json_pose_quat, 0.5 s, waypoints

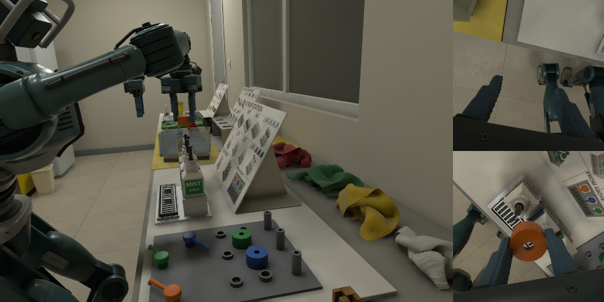R 443 -2 260, 0 -1 -100, 80 -59 0, 41. L 344 286 252, 1 0 -100, -18 -98 0, 65. Base. Camera 241 -903 392, 33 91 -26, 93 -36 -5
{"right": {"position": [0.443, -0.002, 0.260], "rotation": [0.002, 0.893, 0.450, -0.002], "gripper": 0.041}, "left": {"position": [0.344, 0.286, 0.252], "rotation": [0.000, 0.996, -0.088, 0.003], "gripper": 0.065}, "base": [0.000, 0.000, 0.000]}

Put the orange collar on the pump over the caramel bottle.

{"right": {"position": [0.448, 0.025, 0.240], "rotation": [0.004, 0.878, 0.478, 0.002], "gripper": 0.035}, "left": {"rotation": [0.001, 0.996, -0.088, 0.003]}}
